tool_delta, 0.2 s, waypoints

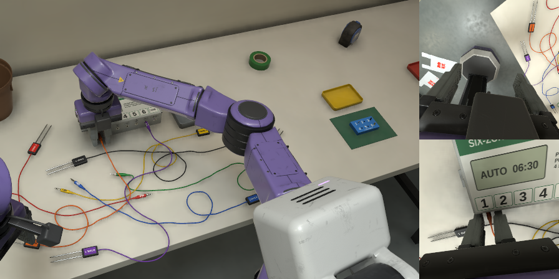R -148 981 788, 0 100 0, 92 0 40, 20. L -223 759 352, 0 100 0, 36 0 93, 94. Camera 1007, 9 77 63, 99 -12 0

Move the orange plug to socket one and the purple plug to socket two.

R499506483500500500500 L500500500
